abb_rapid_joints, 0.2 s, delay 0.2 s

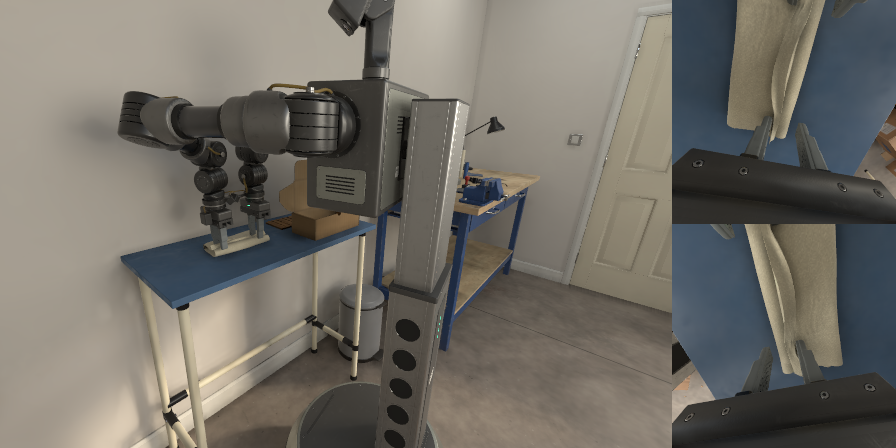R joints 92 1 -114 93 -66 1 105, 476 -27 43, 0 0 -100, 98 -22 0, 34. L joints 91 15 -113 95 -65 0 68, 506 108 42, -1 -5 -100, -98 22 0, 34. Torso joints 785. Base. Camera -257 770 431, 44 -84 -31, -88 -47 3
T_ROB_R: MoveAbsJ [92.4,1.1,-114.2,93.5,-65.9,1.0,104.6], vmax, fine, tool0;
T_ROB_R: g_MoveTo 33.9;
T_ROB_L: MoveAbsJ [91.2,14.6,-112.6,95.3,-65.3,0.3,67.5], vmax, fine, tool0;
T_ROB_L: g_MoveTo 34.2;
Set_torso [785.1];
Set_base [0.0,0.0,0.0];

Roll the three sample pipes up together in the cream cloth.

T_ROB_R: MoveAbsJ [91.5,0.5,-113.3,98.3,-66.9,-1.7,109.6], vmax, fine, tool0;
T_ROB_L: MoveAbsJ [90.6,16.5,-112.1,102.0,-65.8,-3.0,71.7], vmax, fine, tool0;
